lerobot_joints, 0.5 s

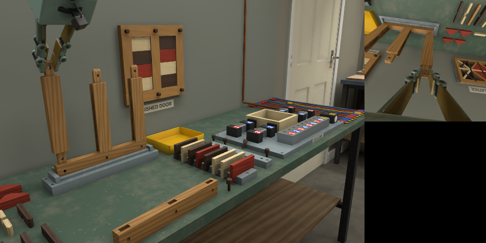R joints -37 36 89 -59 30 84, 932 501 350, 71 0 -71, 1 100 1, 23. Torso joints 135. Base. Camera 87 803 412, 71 -65 -28, -69 -73 -3
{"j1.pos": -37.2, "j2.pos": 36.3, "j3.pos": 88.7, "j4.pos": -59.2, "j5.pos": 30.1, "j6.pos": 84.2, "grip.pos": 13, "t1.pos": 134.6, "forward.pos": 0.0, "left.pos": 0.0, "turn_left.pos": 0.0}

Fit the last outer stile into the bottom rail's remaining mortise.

{"j1.pos": -37.2, "j2.pos": 37.2, "j3.pos": 89.5, "j4.pos": -61.8, "j5.pos": 29.3, "j6.pos": 87.3, "grip.pos": 8, "t1.pos": 134.4, "forward.pos": 0.0, "left.pos": 0.0, "turn_left.pos": 0.0}
